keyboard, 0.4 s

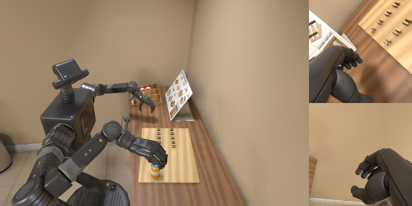R 21 646 546, 41 91 -9, 88 -42 -20, 24, tips 16 27 124, 21 67 125, 4 66 125, -13 67 121, -28 69 109. L -54 947 1299, 2 100 4, -98 1 17, 74, tips 15 -2 124, 21 -91 125, 4 -91 126, -12 -92 122, -27 -92 108. Base. Camera 1843, 1 56 83, 100 -1 0

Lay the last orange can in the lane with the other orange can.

L> d20 f3 s95 k10 e7 j6 x1
